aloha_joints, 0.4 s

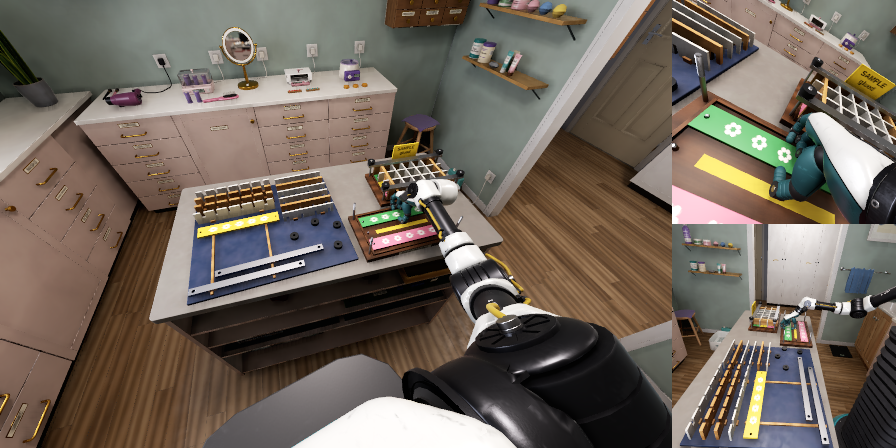R joints 22 39 66 50 -56 -5, 526 -508 24, 5 20 -98, 98 -18 1, 25, tips 16 20 107, 17 74 108, 6 45 62, -10 43 56, -22 41 51. Torso joints 433. Base. Head -26 48. Camera 64 -40 674, 60 -29 -75, -44 -90 0
[0.387, 0.675, 1.158, 0.872, -0.982, -0.081, 0.26, 0.016, 0.020, 0.107, 0.017, 0.074, 0.108, 0.006, 0.045, 0.062, -0.010, 0.043, 0.056, -0.022, 0.041, 0.051, 0.433, 0.000, 0.000, 0.000, -0.452, 0.838]

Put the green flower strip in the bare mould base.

[0.384, 0.675, 1.162, 0.870, -0.982, -0.078, 0.31, 0.015, 0.016, 0.107, 0.017, 0.079, 0.108, 0.006, 0.045, 0.062, -0.011, 0.043, 0.055, -0.022, 0.041, 0.051, 0.433, 0.000, 0.000, 0.000, -0.452, 0.838]
